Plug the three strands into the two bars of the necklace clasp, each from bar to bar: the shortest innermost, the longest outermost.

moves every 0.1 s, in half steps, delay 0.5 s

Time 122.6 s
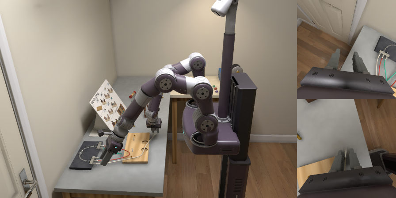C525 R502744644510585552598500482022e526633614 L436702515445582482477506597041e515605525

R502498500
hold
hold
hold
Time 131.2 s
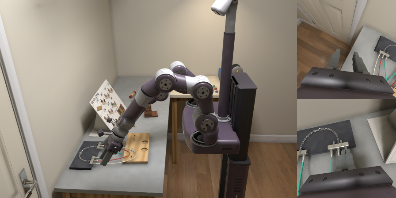C525 R420745617428569508511500599003e513659615 L435702515446582482477506597041e515605525

hold
hold
hold
R502498500
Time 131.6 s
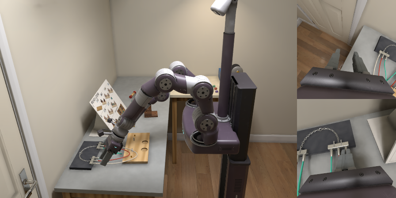C525 R420745617428569508511500599003e514659615 L436702515445582482477506597041e516605525

R502492500
R506476501500500500503e500476500
R513460505500500500511
R531444513
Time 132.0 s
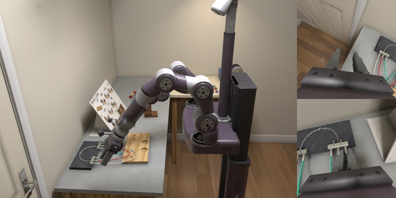C525 R420745617428569508511500599013e514659615 L436702515445582482477506597041e516605525

R552434521500500500511
R565426526
R569424527500498500510
R573430527
R569436525498500498505
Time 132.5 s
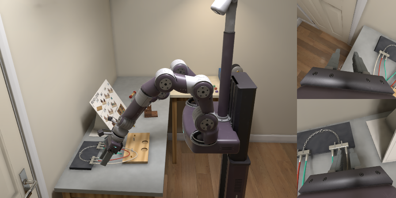C525 R422740617428569508511500599024e517652616 L436702515445582482477506597041e515605525

R554444523
R540456516
R523476510
hold
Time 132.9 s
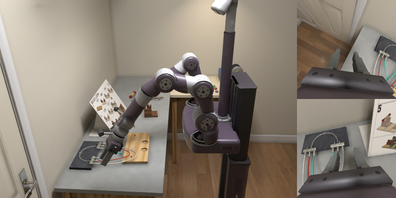C525 R434724623427568508511500599045e526633619 L436702515445582482477506597041e515605525

hold
hold
hold
hold
